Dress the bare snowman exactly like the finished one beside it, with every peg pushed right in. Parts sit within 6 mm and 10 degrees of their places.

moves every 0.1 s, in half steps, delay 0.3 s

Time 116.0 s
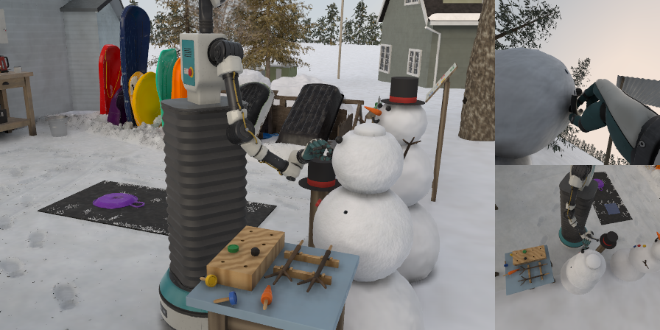C516 R582616700543516411512401488007t515531624i515562626m506545563r490543556l478542551e492596721

Rt500493500m500499504r500499503l500499503
Ri500505500m500499508r500498507l501498505
R497496506m500500506r500499504
R480494524m500500506l500500502
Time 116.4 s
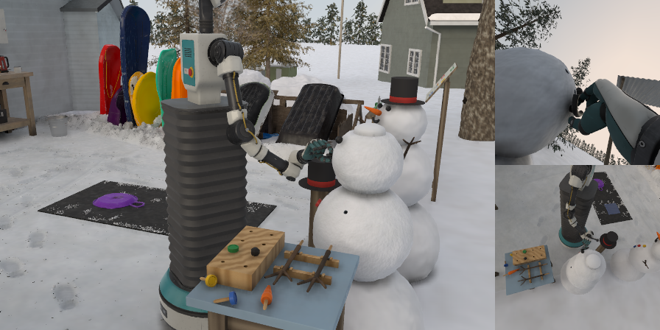C516 R582616700543516411512402488019t515523624i515571625m506544566r490541558l478540553e492596721

R461490541m500500502r500500502l500500502
R452488552m500500502r500500502l501499502
R454488548r500500502l501499503
R471492531t500501500r500500502
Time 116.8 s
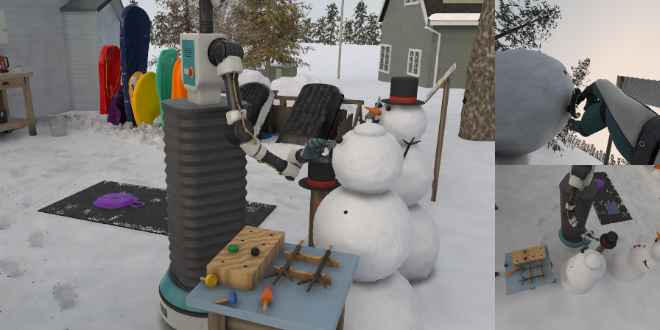C516 R579615703543517411513402488020t515522624i515572625m506543573r490540563l478540557e489597722

R489496513r500500502
hold
hold
R500496502
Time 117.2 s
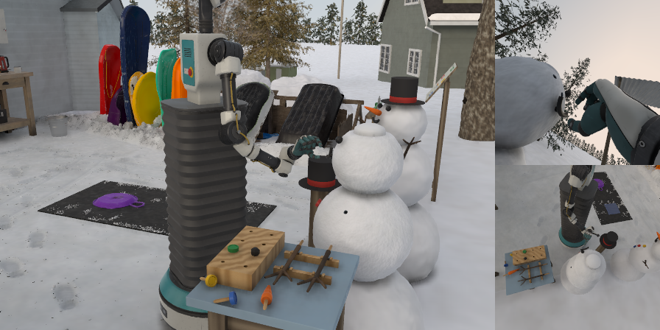C516 R572614710543517411512402488020t515522624i515572625m506543574r490540565l479539560e483598724

R502496500502500498500
R513498489508500495500
R528500474515500493500
R537500465519500490500
